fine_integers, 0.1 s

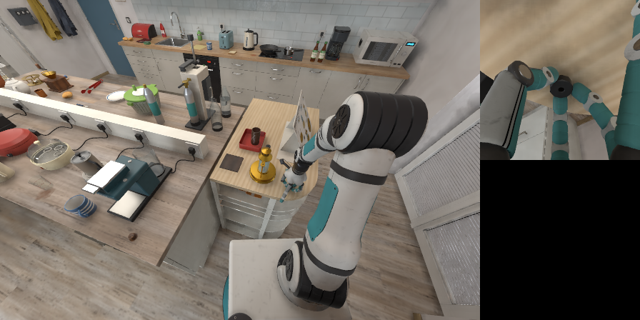R 465 -100 26, 2 0 -100, -34 -94 0, 23, tips 0 -17 147, 101 -33 139, 12 17 147, -12 17 147, -99 -32 140. Base. Camera 21 184 777, 65 -2 -76, -2 -100 0
46459,-9953,2618,-30936,5442,-377,2252,0,-1651,14671,10059,-3285,13937,1232,1686,14712,-1176,1666,14694,-9900,-3208,13994,0,0,0

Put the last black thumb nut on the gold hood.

46692,-9134,6557,-30896,4880,-2006,764,0,-1022,14329,9959,-3285,13937,847,1203,14470,-876,1066,14394,-9413,-3040,14218,9,-7,0
